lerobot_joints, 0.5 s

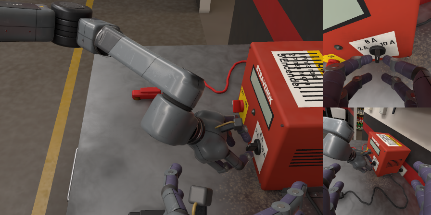R joints 26 54 -12 124 93 -57 54, 662 -126 291, 45 81 -38, 89 -38 25, 151, tips 22 -87 176, 22 87 176, -22 87 176, -22 -87 176. L joints 64 36 -68 97 -157 85 -45, 762 131 76, 69 27 -67, 0 -93 -37, 21, tips 22 20 176, 22 -20 176, -22 -20 176, -22 19 176. Torso joints 650. Camera 548 -381 710, 4 72 -69, 100 -4 1
{"right_j1.pos": 26.0, "right_j2.pos": 53.9, "right_j3.pos": -12.1, "right_j4.pos": 123.6, "right_j5.pos": 92.7, "right_j6.pos": -57.4, "right_j7.pos": 53.9, "right_grip.pos": 100, "right_thumb_x.pos": 22.1, "right_thumb_y.pos": -87.4, "right_thumb_z.pos": 176.0, "right_index_x.pos": 22.1, "right_index_y.pos": 87.2, "right_index_z.pos": 176.1, "right_middle_x.pos": -22.1, "right_middle_y.pos": 87.2, "right_middle_z.pos": 176.1, "right_ring_x.pos": -22.1, "right_ring_y.pos": -87.2, "right_ring_z.pos": 176.1, "left_j1.pos": 63.6, "left_j2.pos": 36.3, "left_j3.pos": -67.9, "left_j4.pos": 96.5, "left_j5.pos": -156.8, "left_j6.pos": 84.9, "left_j7.pos": -45.2, "left_grip.pos": 14, "left_thumb_x.pos": 21.6, "left_thumb_y.pos": 20.2, "left_thumb_z.pos": 176.4, "left_index_x.pos": 22.1, "left_index_y.pos": -19.5, "left_index_z.pos": 175.9, "left_middle_x.pos": -22.1, "left_middle_y.pos": -19.7, "left_middle_z.pos": 175.7, "left_ring_x.pos": -22.1, "left_ring_y.pos": 19.4, "left_ring_z.pos": 175.8, "t1.pos": 649.6}

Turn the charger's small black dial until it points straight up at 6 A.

{"right_j1.pos": 25.9, "right_j2.pos": 53.9, "right_j3.pos": -12.1, "right_j4.pos": 123.6, "right_j5.pos": 92.8, "right_j6.pos": -57.3, "right_j7.pos": 53.7, "right_grip.pos": 100, "right_thumb_x.pos": 22.1, "right_thumb_y.pos": -87.4, "right_thumb_z.pos": 176.0, "right_index_x.pos": 22.1, "right_index_y.pos": 87.2, "right_index_z.pos": 176.1, "right_middle_x.pos": -22.1, "right_middle_y.pos": 87.2, "right_middle_z.pos": 176.1, "right_ring_x.pos": -22.1, "right_ring_y.pos": -87.2, "right_ring_z.pos": 176.1, "left_j1.pos": 64.6, "left_j2.pos": 36.1, "left_j3.pos": -68.9, "left_j4.pos": 95.8, "left_j5.pos": -156.2, "left_j6.pos": 84.4, "left_j7.pos": -44.8, "left_grip.pos": 6, "left_thumb_x.pos": 22.6, "left_thumb_y.pos": 14.2, "left_thumb_z.pos": 175.3, "left_index_x.pos": 22.1, "left_index_y.pos": -14.5, "left_index_z.pos": 175.9, "left_middle_x.pos": -22.1, "left_middle_y.pos": -15.7, "left_middle_z.pos": 175.7, "left_ring_x.pos": -22.1, "left_ring_y.pos": 14.4, "left_ring_z.pos": 175.8, "t1.pos": 650.6}
